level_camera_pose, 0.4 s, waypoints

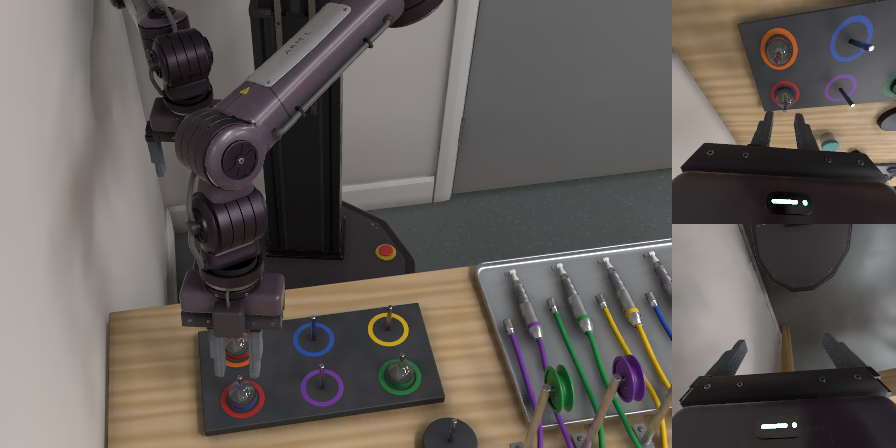R -206 906 941, 0 100 0, 100 0 -5, 110. L -115 858 558, -1 97 -26, 100 0 -5, 30. Camera 947, 0 74 67, 100 0 0
R449727485500600500600500495110 L471714389499597474600500495030

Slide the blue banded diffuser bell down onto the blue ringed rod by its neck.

R448727485500600500600500495110 L471721389499597475600500495030
